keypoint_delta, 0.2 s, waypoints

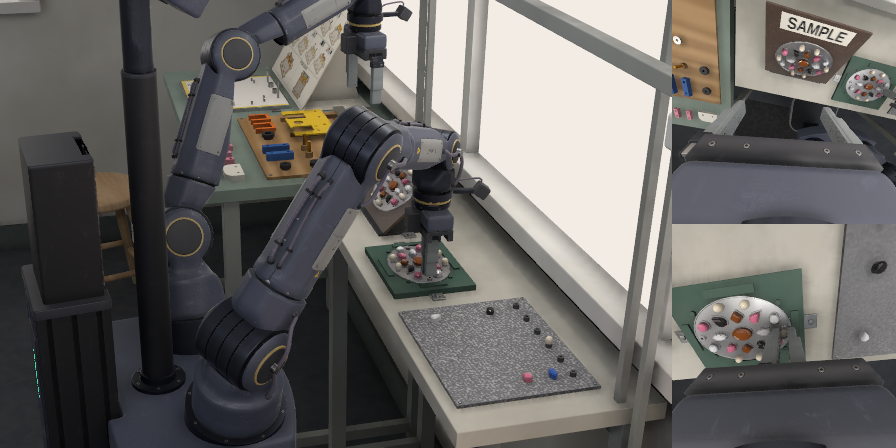R 170 823 1649, 0 100 0, 20 0 -98, 10. L 59 599 1989, 0 100 0, 37 0 -93, 110. Base. Camera 857, 0 41 91, 100 -1 0

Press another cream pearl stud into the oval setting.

R501501500501499489497499509 L500500500 B500500500
